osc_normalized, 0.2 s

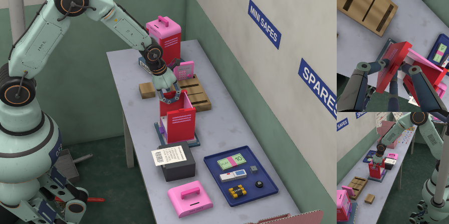R 502 176 956, 32 9 -94, 36 -93 3, 6, tips 0 -17 146, 3 7 145, -7 7 143. Base. Camera 561 -1177 2057, -4 75 -65, 100 6 0

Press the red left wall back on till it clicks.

[0.001, -0.004, -0.028, 0.000, 0.000, 0.000, 0.39, 0.000, 0.000, 0.000, 0.000, 0.000, 0.000, 0.000, 0.000, 0.000, 0.000, 0.000, 0.000]
